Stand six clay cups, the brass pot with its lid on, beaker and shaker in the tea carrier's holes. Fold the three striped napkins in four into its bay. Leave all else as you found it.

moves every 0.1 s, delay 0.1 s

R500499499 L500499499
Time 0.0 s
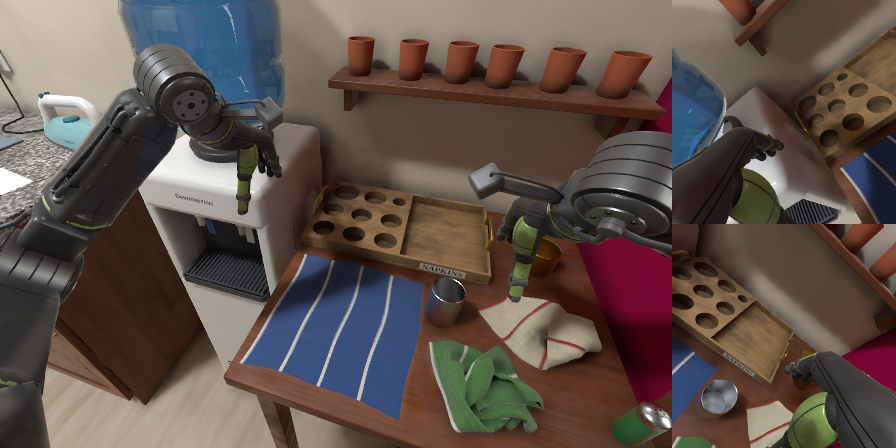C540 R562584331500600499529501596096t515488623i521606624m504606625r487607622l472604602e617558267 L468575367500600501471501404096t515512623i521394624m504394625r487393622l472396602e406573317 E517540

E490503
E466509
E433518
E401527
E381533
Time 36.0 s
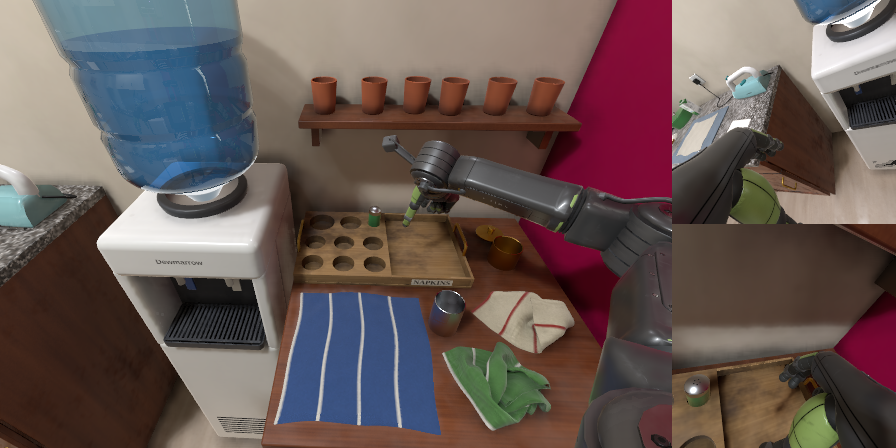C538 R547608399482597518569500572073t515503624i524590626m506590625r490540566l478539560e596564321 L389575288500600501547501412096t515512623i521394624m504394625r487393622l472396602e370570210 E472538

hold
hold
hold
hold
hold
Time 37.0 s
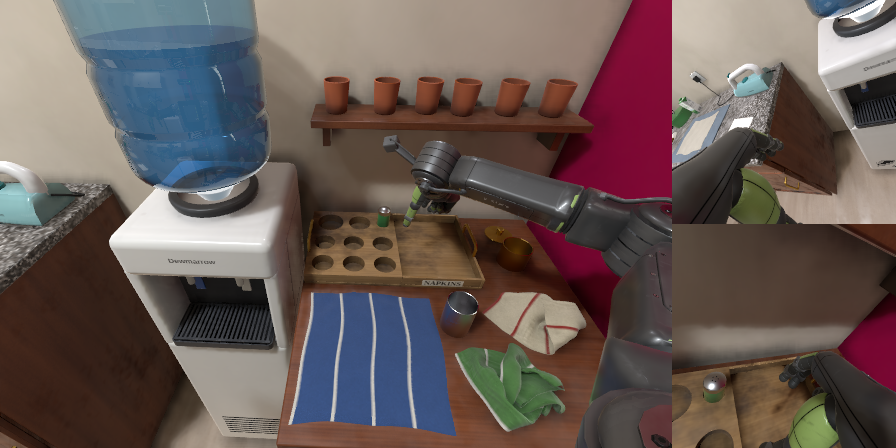C538 R547609399482597518569500572073t515503624i524590626m506590625r490540566l478539560e597564321 L390574288500600501547501412096t515512623i521394624m504394625r487393622l472396602e371570211 E472538

R510499497500502500500t500499500i500501500m500502500
R518500495500504500500
R526500494500506500500t500498500i500502500m500502500
R534500493500508500500
R539501491500509500500t500498500i500503500m500502500
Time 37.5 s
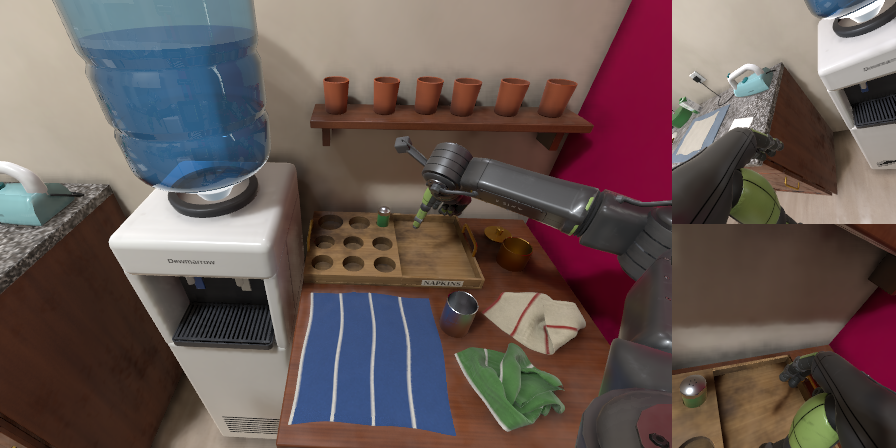C538 R557609397483597519574500567076t515501624i524592626m506593626r490540566l478539560e603562316 L390575288500600501547501412096t515512623i521394624m504394625r487393622l472396602e371570211 E472538

R540501491500510500500t500498500
R539501491500510500500t500497500i500503500m500502500
R540501491500509500500m500502500
R540501491500509500500t500498500i500502500m500503500
R540500491500510500500m500502500
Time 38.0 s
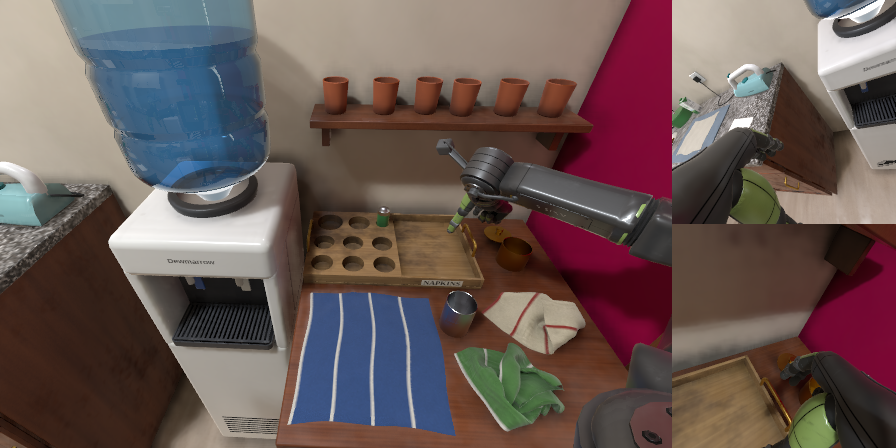C538 R578610393486597522585500553083t515498624i524596626m506595626r490540566l478539560e611559307 L390575288500600501547501412096t515512623i521394624m504394625r487393622l472396602e371570211 E472538

R540501491500510500500t500498500i500502500m500502500
R539502492500509500500
R537502493500508500500m500502500
R532505494501507500500m500501500
R527508495501505500500
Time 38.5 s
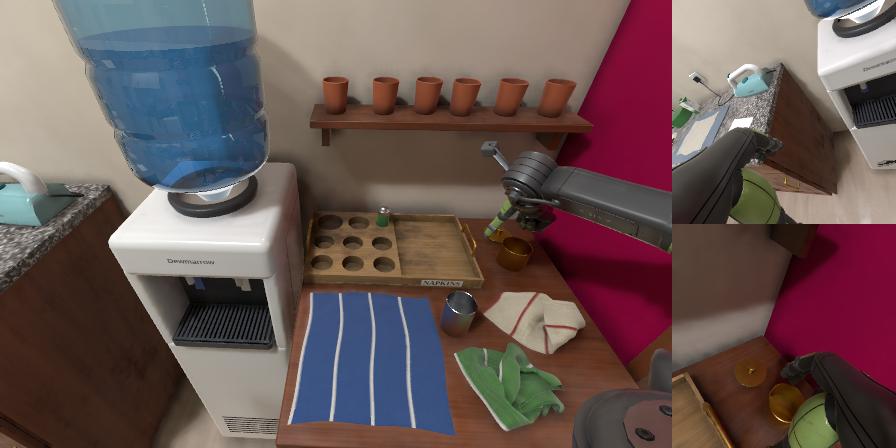C538 R599612390490597524593500538088t515495624i524598626m507598626r490540566l478539560e615555300 L390574288500600501547501412096t515512623i521394624m504394625r487393622l472396602e371570211 E472538

R519510498500503500500
R512511499
R506509500
R503505500
hold
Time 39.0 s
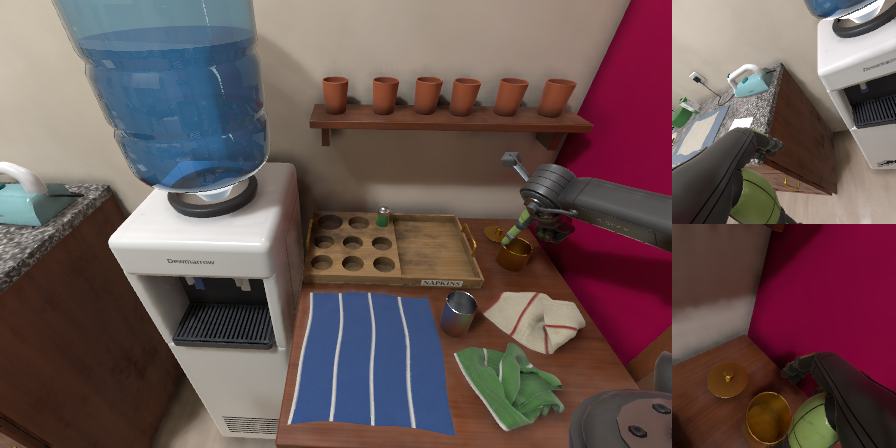C538 R607618389491597524594500534088t515495624i524598626m507598626r490540566l478539560e616555298 L390574288499600501547501412096t515512623i521394624m504394625r487393622l472396602e371570211 E472538

R500499499
hold
hold
R499500499
R498502499t500501500
R498505499t501500500
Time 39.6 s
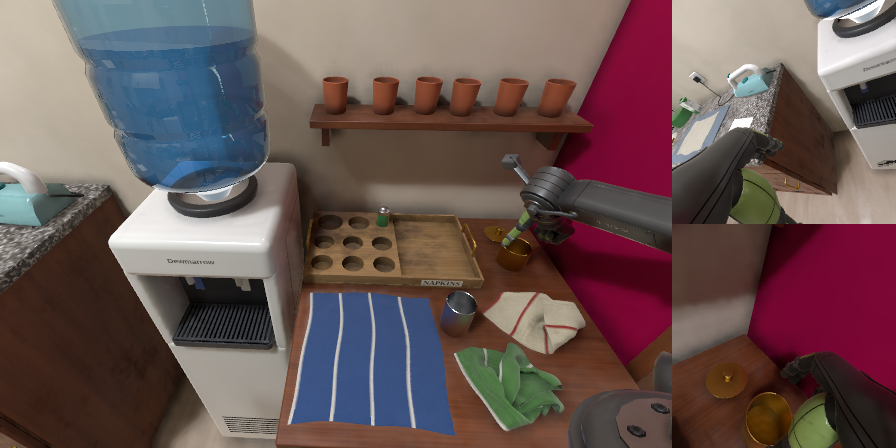C538 R607619389491597524594500534088t515496624i524598626m507598626r490540566l478539560e616555299 L390574288499600501547501412096t515512623i521394624m504394625r487393622l472396602e371570211 E472538

R498507499
R498510500t500505501i499498500m500498500r500500499
R498511500t500502500i500497500m500497500r500501500
R499510499t500505501i500499500m500498500r500500499
R500508499t500500499i500499500m500498500r500500501
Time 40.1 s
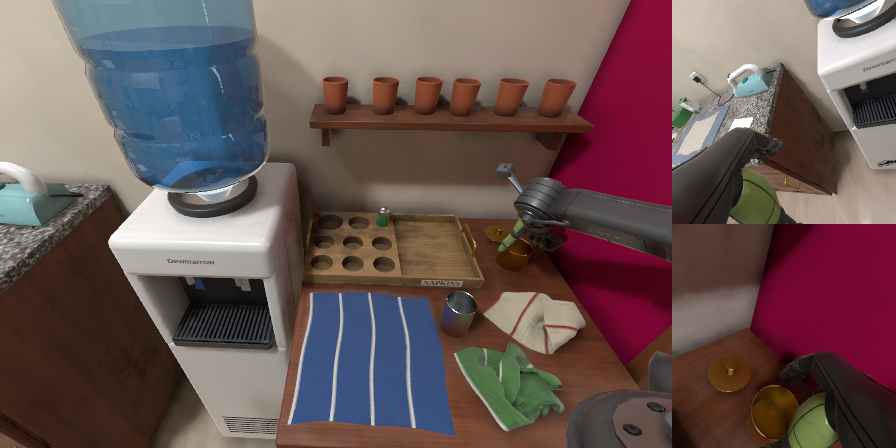C538 R607624389491597524594500534082t515499625i524596626m506596626r490541566l478539560e615556300 L390574288499600501547501412096t515512623i521394624m504394625r487393622l472396602e371570211 E472538

R500506499t500503500i500499500m500498500r500499500
R499503499t500497500i500501500m500500499
R499501499t500499500i500499500m500500499
Ri500499500m500501500
Rm500500501r500501500
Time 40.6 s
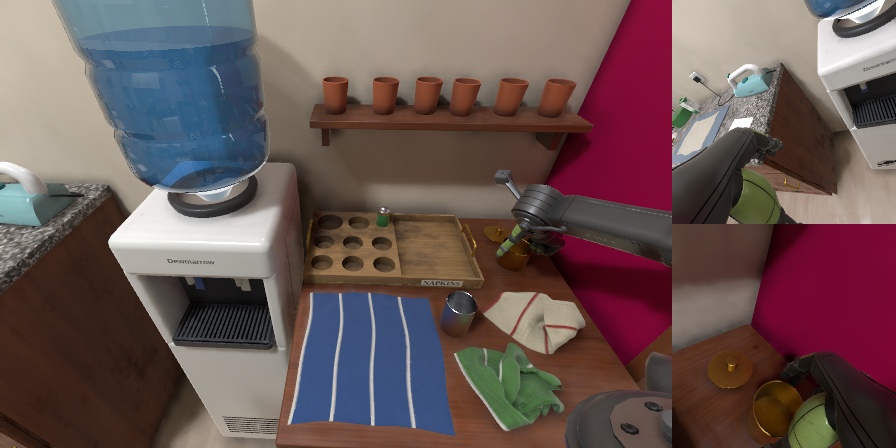C538 R607627390491597524594500534081t515499625i524594626m506595625r490540566l478539560e615557301 L390574288499600501547501412096t515512623i521394624m504394625r487393622l472396602e371570211 E472538

hold
Rt500504500i500497500m500495500
hold
Ri500497500m500496500
Rt500503500i500497500m500495500
Rt500503500i500497500m500495500
Rt500503500i500497500m500495500
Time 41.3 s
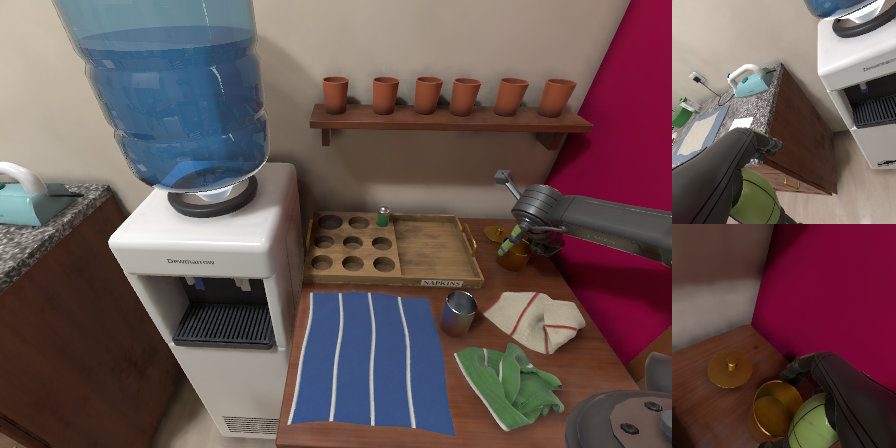C538 R607627390491597524594500534070t515504625i524590626m506588625r490540566l478539560e615557301 L390574288499600501547501412096t515512623i521394624m504394625r487393622l472396602e371570211 E472538

Rt500503500i500497500m500495500
Rt500503500i500497500m500495500
Rt500503500i500496500m500495500
Rt500499500i500496500m500501500
Ri500496500
Ri500501500
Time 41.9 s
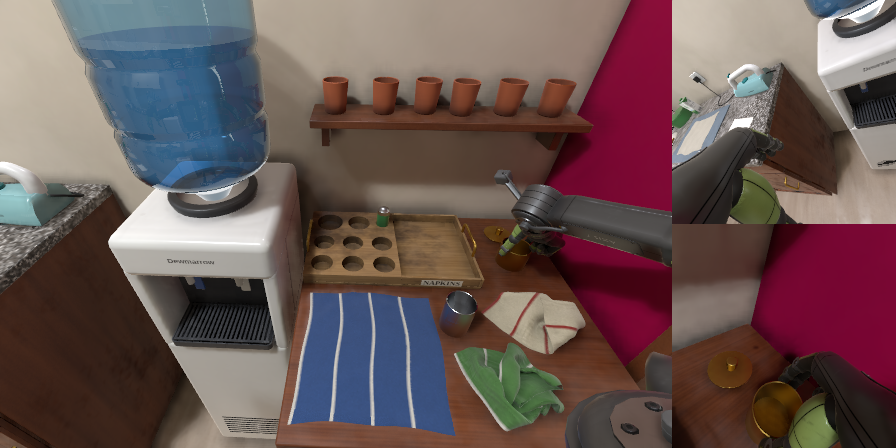C538 R607627390491597524594500534064t515506625i524584626m506584626r490540566l478539560e615557301 L390574288499600501547501412096t515512623i521394624m504394625r487393622l472396602e371570211 E472538

Rt500508500i500497500m500495499r500500499l500500499
Rt500518499i499493499m500490498r500500497l500500497
Rt501524498i499489499m500488498l501500497
Rr500500497
Rt501524497i499488499m500487498r500500497l501501498
Rl501500498
Rr500500497l500500498
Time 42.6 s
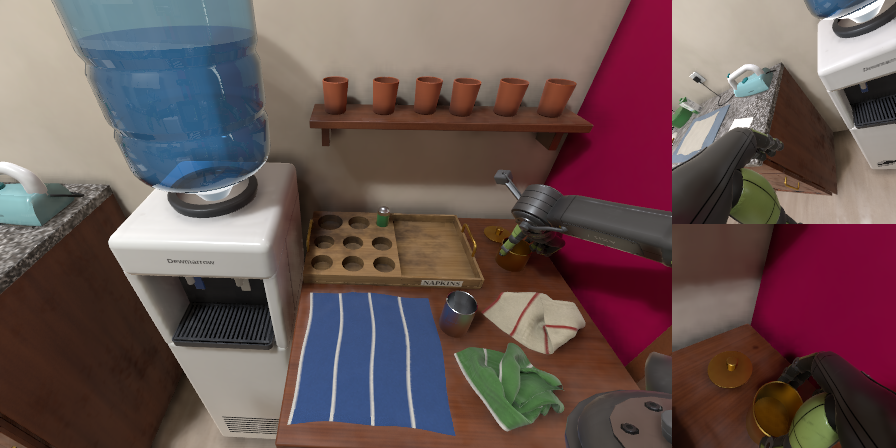C538 R607627390491597524594501534059t515509625i524583625m506582625r490540561l479540556e615557301 L390574288499600501547501412096t515512623i521394624m504394625r487393622l472396602e371570211 E472538

Rl500500498
Rr500501497l500500498
R500496499
R499493499r500501498l500501498
R499488499
R498483499
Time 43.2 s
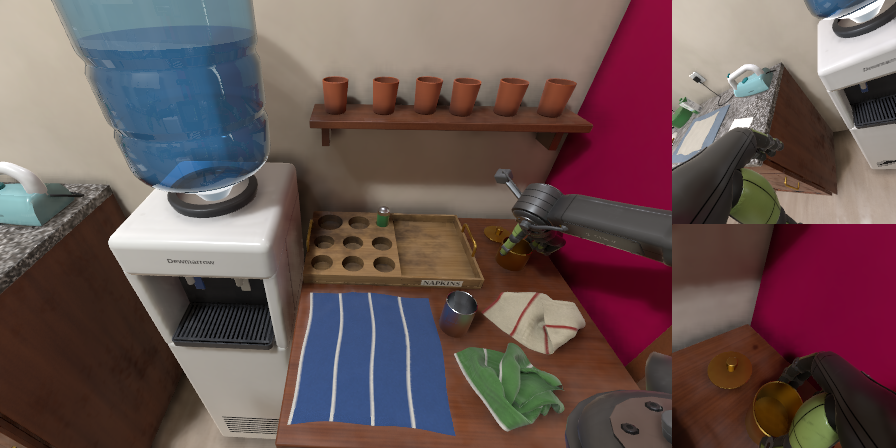C538 R606625389491597524594500534058t515509625i524583625m506582625r490541557l479541552e615556300 L390574288499600501547501412096t515512623i521394624m504394625r487393622l472396602e371570211 E472538

R496477499r499501499l500501499
R493472499
R489471500500498500500
R483471502500496500500
R476473503500494499500
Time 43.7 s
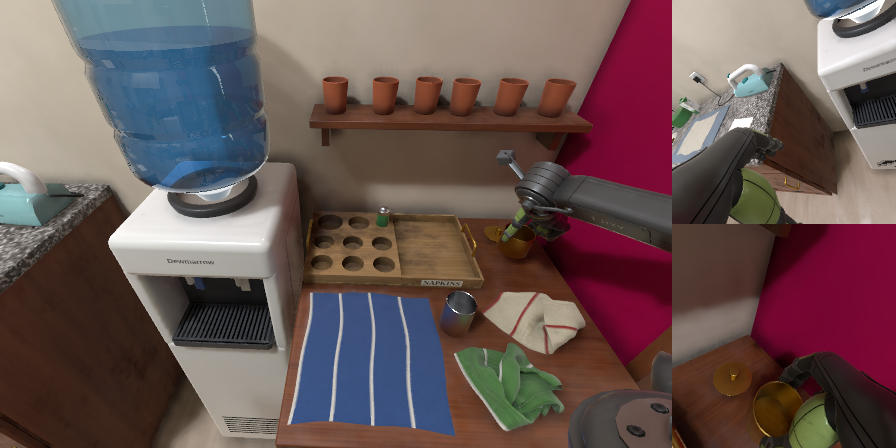C538 R603613390490597524593500536058t515509625i524583625m506582625r490542556l478542551e615555300 L390574288499600501547501412096t515512623i521394624m504394625r487393622l472396602e371570211 E472538

R470477504500492499500
R465483504500491500500
R462489504500491500500
R461494505501491500500
R460498505501490500500
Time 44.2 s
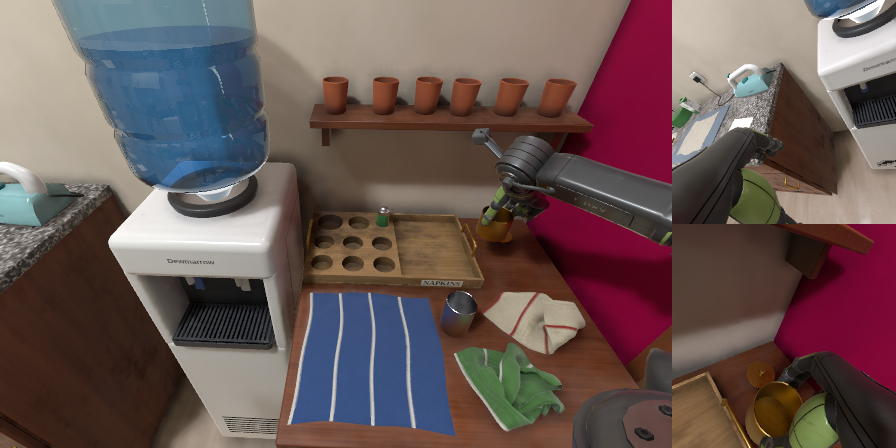C538 R585604393488597522587500550058t515509625i524583625m506582625r490542556l478542551e612558305 L390574288499600501547501412096t515512623i521394624m504394625r487393622l472396602e371570211 E472538

R460499504500490500500
R459500504500490500500e487505518
R459500504500490500500e486503517
R459499504500490500500
R459500504500490500500
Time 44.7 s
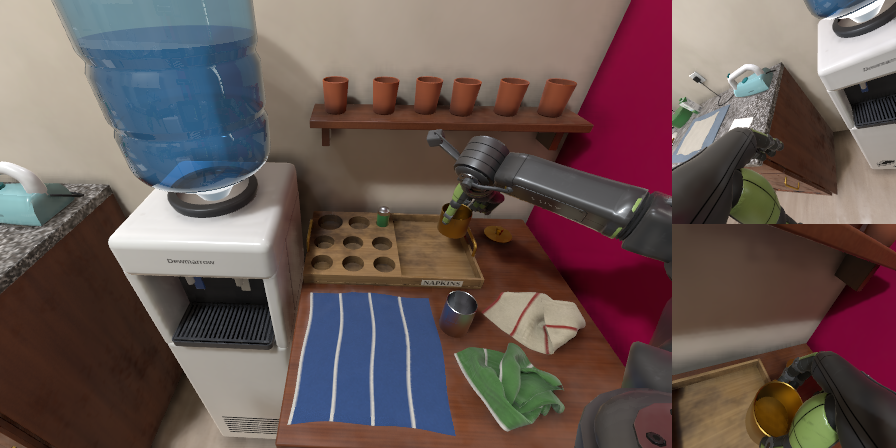C538 R563605395484597520576500565058t515509625i524583625m506582625r490542556l478542551e605561314 L390575288499600501547501412096t515512623i521394624m504394625r487393622l472396602e371570211 E472538

R460500505501491501500
R460500504501491501500
R460500504500490500500
R459500504500490500500
R459499504500490500500
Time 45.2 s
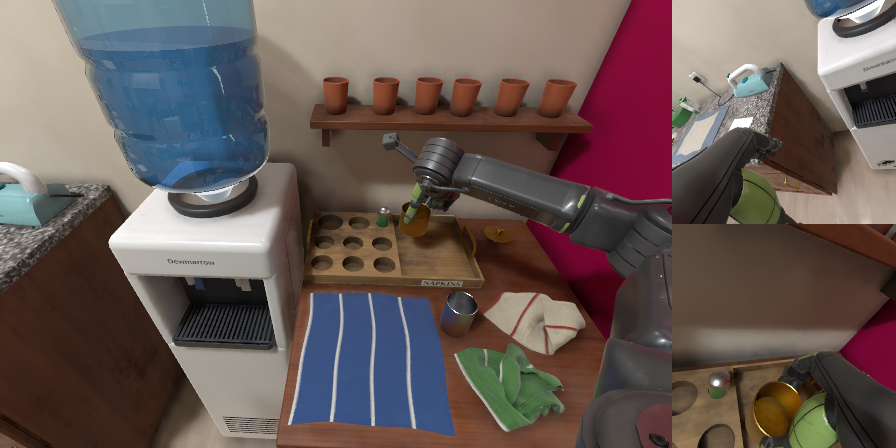C538 R539607398480597516562500579058t515509625i524583625m506582625r490542556l478542551e595565323 L390575288499600501547501412096t515512623i521394624m504394625r487393622l472396602e371570211 E472538

R460499505500490500500
R460500505501490500500
R462501506501491500500
R464501507500492500500
R468502510500493500500
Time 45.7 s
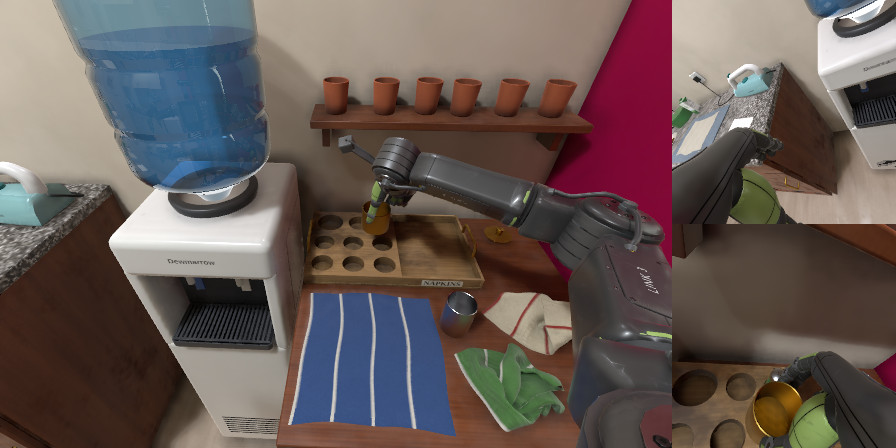C538 R520608401478597513548500588058t515509625i524583625m506582625r490542556l478542551e582567331 L390575288500600501547501412096t515512623i521394624m504394625r487393622l472396602e371570210 E472538

R473504514500494500500
R477505517501495501500
R479505518501496501500
R481506519501496500500
R481506519500497500500
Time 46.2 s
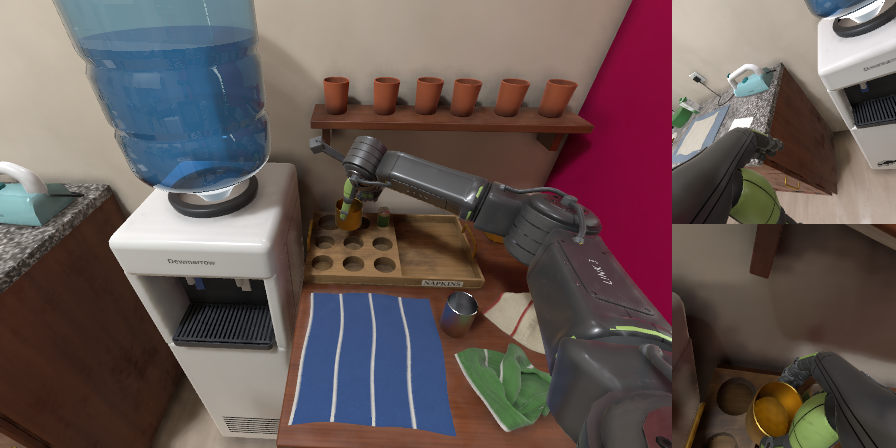C538 R506611410476597510539500592058t515509625i524583625m506582625r490542556l478542551e569569336 L390575288500600501547501412096t515512623i521394624m504394625r487393622l472396602e371570210 E472538

R483506518500497500500
R485507516501497500500
R489507513
R492506509
R495504505
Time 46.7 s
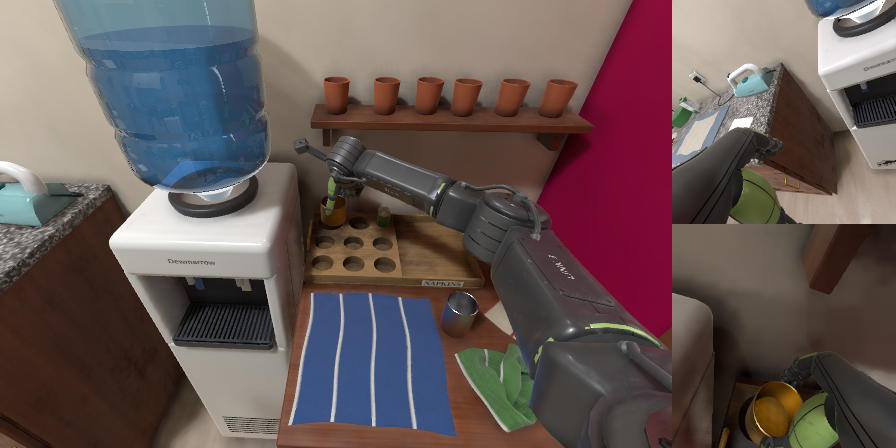C538 R498616419476597509535500594058t515509625i524583625m506582625r490542556l478542551e557570338 L390575288500600501547501412096t515512623i521394624m504394625r487393622l472396602e371570210 E472538

R498503502
R500501501
hold
Rt502523497r500501500
hold
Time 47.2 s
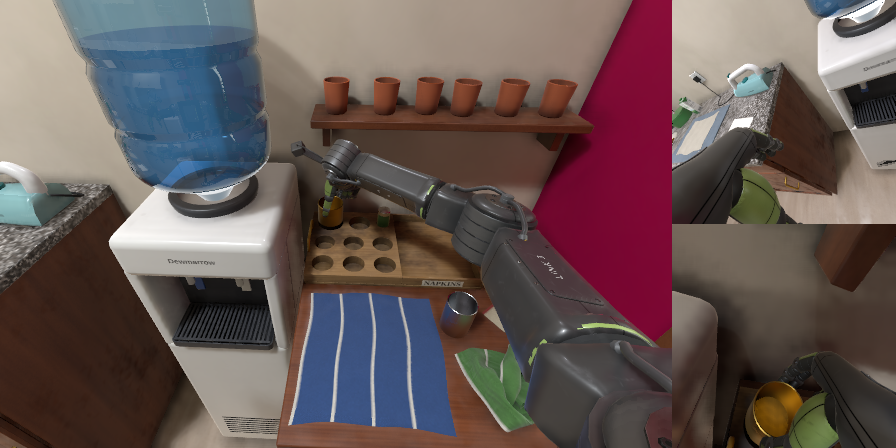C538 R497617421476597509535500594058t515509625i524583625m506582625r490542556l478542551e556571338 L390575288500600501547501412096t515512623i521394624m504394625r487393622l472396602e371570210 E472538

hold
R501499498
hold
R501501498
R500503498500499500500
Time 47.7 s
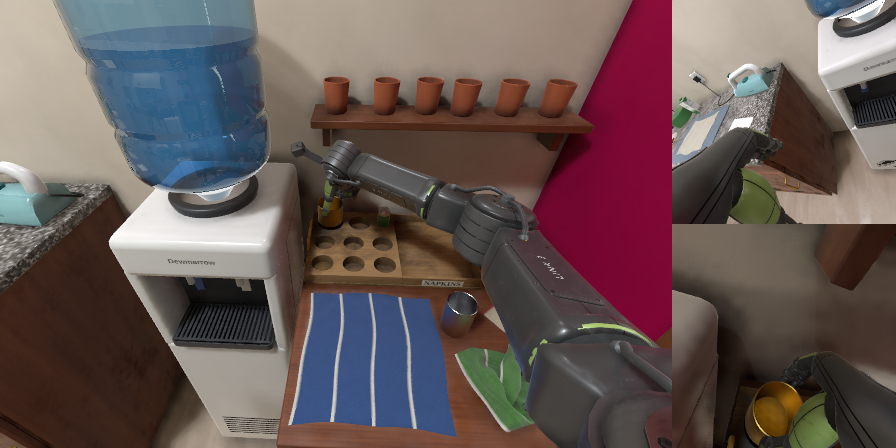C538 R497618420476597510535499594058t516509625i524583625m506582625r490543556l478542551e556571338 L390575288500600501547501412096t515512623i521394624m504394625r487393622l472396602e371570210 E472538

R500504498
R501504499
R501504499
R501504499
R500504499
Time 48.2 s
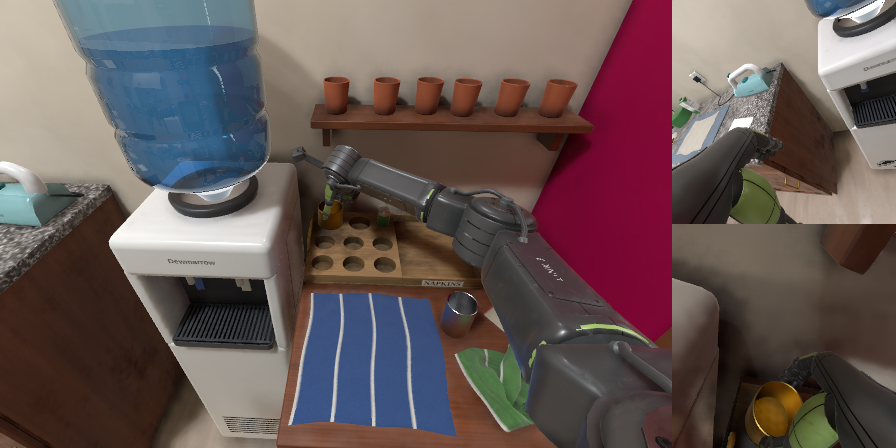C538 R497621420476597509534500594058t516509625i524583625m506582625r490543556l478542551e556572338 L390575288500600501547501412096t515512623i521394624m504394625r487393622l472396602e371570210 E472538

R501504499
R500504499
R501504499
R501504499
R501504499
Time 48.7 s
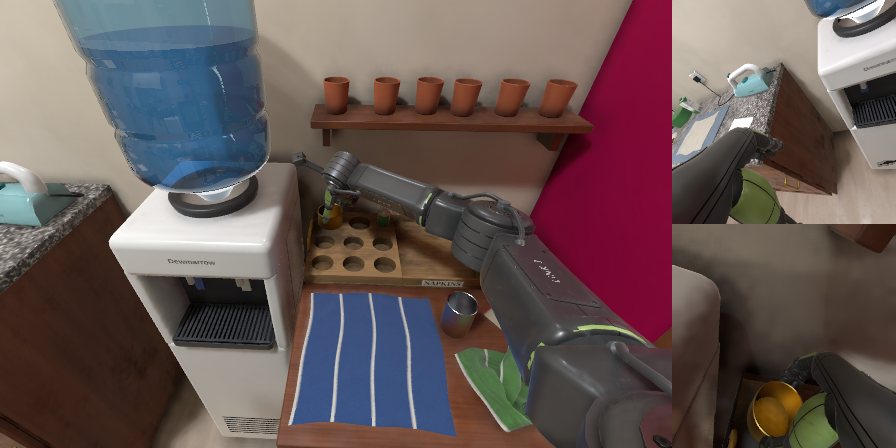C538 R497624420476597509534500594058t516509625i524583625m506582625r490543556l478542551e556574338 L390575288500600501547501412096t515512623i521394624m504394625r487393622l472396602e371570210 E472538

R500504499
R500503499
R501503499
R501498499
hold
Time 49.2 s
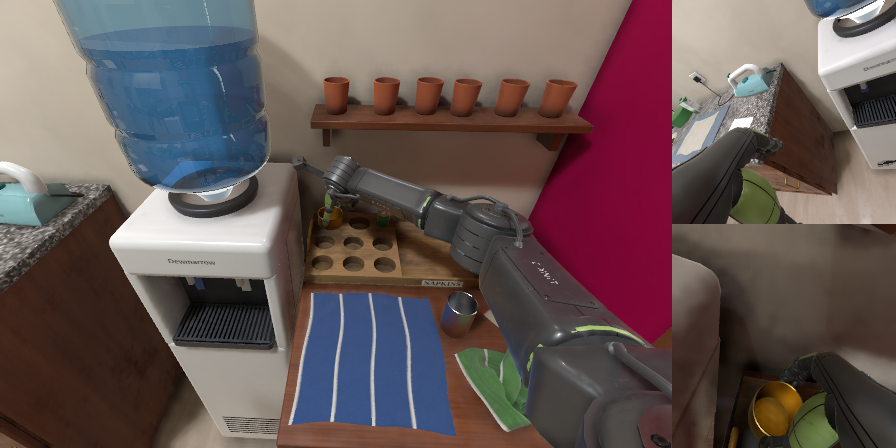C538 R497626420476597509534500594058t516509625i524583625m506582625r490543556l478542551e555574338 L390575288500600501547501412096t515512623i521394624m504394625r487393622l472396602e371570210 E472538

hold
Rt500523497
hold
hold
R501499499t500521497i499489499m500488497
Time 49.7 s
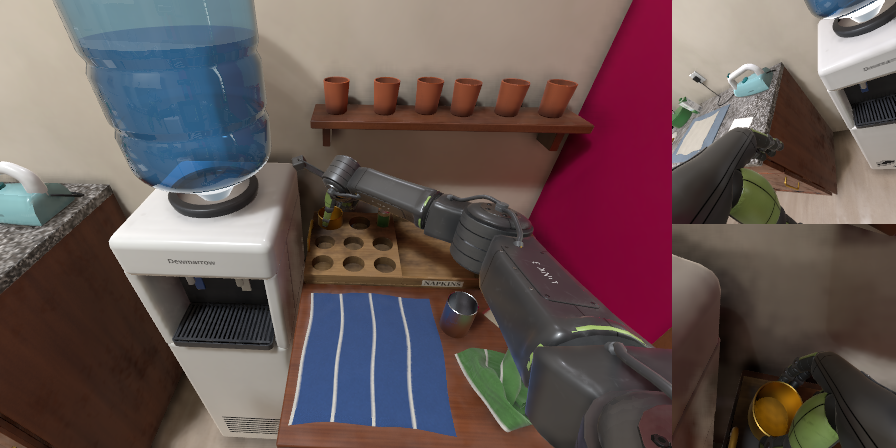C538 R497625420476597509534500594059t516509625i524583625m506582625r490543556l478542551e555574338 L390575288500600501547501412096t515512623i521394624m504394625r487393622l472396602e371570210 E472538

Rt500510500i500495500m500495499
Rt500499500i500501500m500501500
Rt500498500i500503500m500503500
Rt500496500i500505500m500505500
Rt500491500i500510500m500512500r500498502l500499501
Rt499493500m500510500r500499504l501498505
Ri500505500m500506500r500497505l500499504
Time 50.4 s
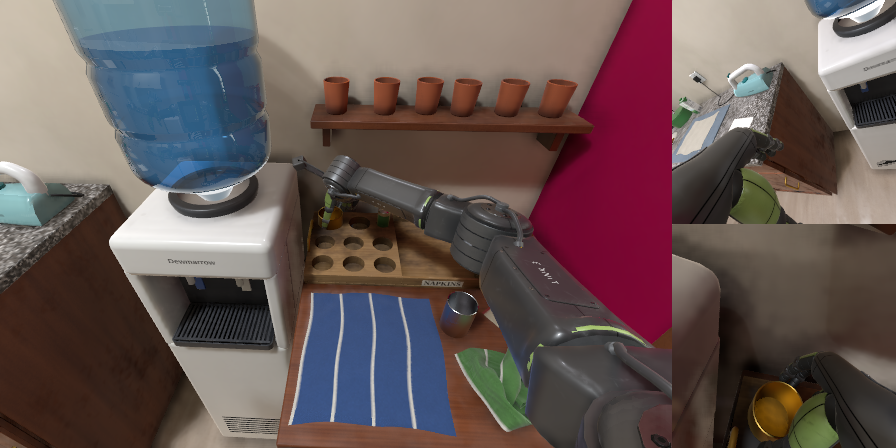C538 R497625420476597509534500594078t516500625i524593626m506593625r490541558l478540553e556574338 L390575288500600501547501412096t515512623i521394624m504394625r487393622l472396602e371570210 E472538

Rt499500500m500501500r500499506l500499503
Rl501498503
Ri500499500r500501503l501499503
Rr500500502
Rr500500502l500500502
hold
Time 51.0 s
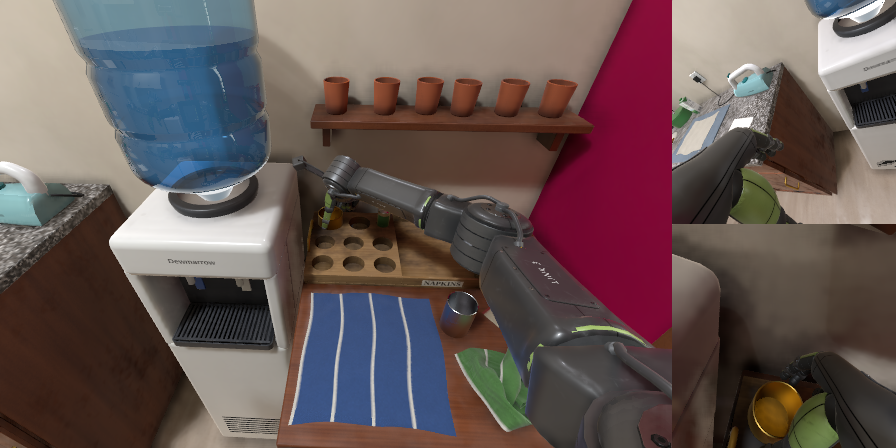C538 R497625420476597509534500594079t515500625i524594626m507594625r490540566l479539559e556574338 L390575288500600501547501412096t515512623i521394624m504394625r487393622l472396602e371570210 E472538

R500497499l500500501
R501494499m500499500
R501489498t500503500i500499500m500498500
R503485496t500500499m500499500
R507482492499501500500t500504500i500498500m500498500
R511481487499502499500t500501500i500499500m500499500
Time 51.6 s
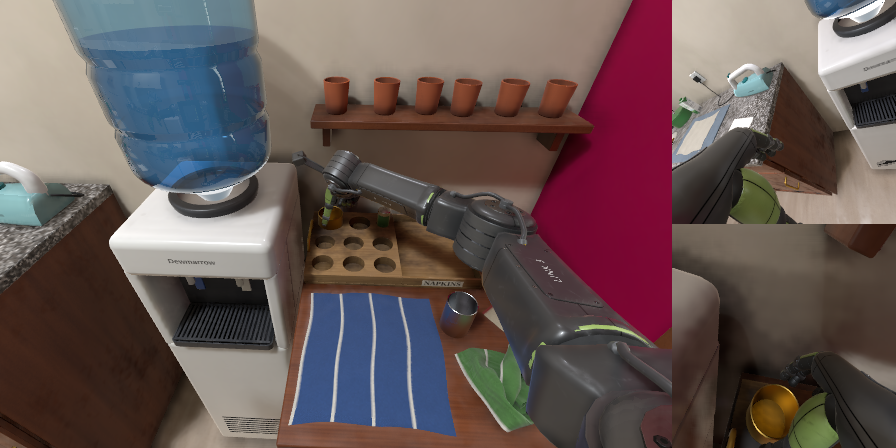C538 R498621419476597509534499594077t515501624i524593626m506593625r490540566l478539559e558572338 L390575288500600501547501412096t515512623i521394624m504394625r487393622l472396602e371570210 E472538

R517483480499502499500t500505501i500498500m500498500
R521486474499502498500t500501500i500499500
R525489472499503498500t500503500i500496500m500495500
R527490472499503498500t500503500i500498500m500498500
R530492476498503499500t500499500i500499500m500499500
